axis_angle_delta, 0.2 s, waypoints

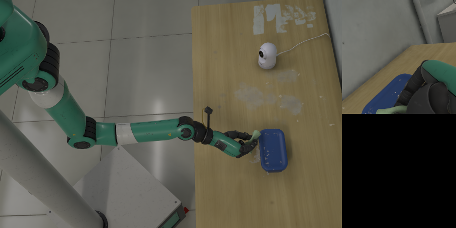R 524 -409 811, 79 -21 -57, -26 -97 0, 0, tips 23 50 152, 26 71 154, 9 56 78. Camera -73 -866 2396, 26 42 -87, 71 -70 -13

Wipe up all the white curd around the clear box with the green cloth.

position: -0.3 -0.6 -0.1; rotation: -0.34 0.71 -0.62 0.1; thumb: 0.2 2.2 -0.9; index: 0.3 -2.3 -1.0; middle: 0.0 0.0 0.1
